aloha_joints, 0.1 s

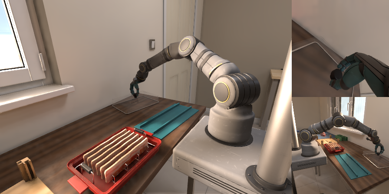R joints 34 57 27 64 -31 28 8, 660 -174 77, 0 0 -100, 98 -19 0, 36, tips 13 15 105, 17 64 106, 4 64 106. Torso joints 551. Base. Camera -16 537 410, 60 -73 -34, -78 -62 -3
[0.592, 0.988, 0.475, 1.122, -0.535, 0.482, 0.147, 0.45, 0.013, 0.015, 0.105, 0.017, 0.064, 0.106, 0.004, 0.064, 0.106, 0.551, 0.000, 0.000, 0.000]

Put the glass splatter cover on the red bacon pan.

[0.584, 1.010, 0.460, 1.125, -0.540, 0.453, 0.155, 0.34, 0.013, 0.019, 0.105, 0.017, 0.060, 0.106, 0.004, 0.058, 0.106, 0.551, 0.000, 0.000, 0.000]
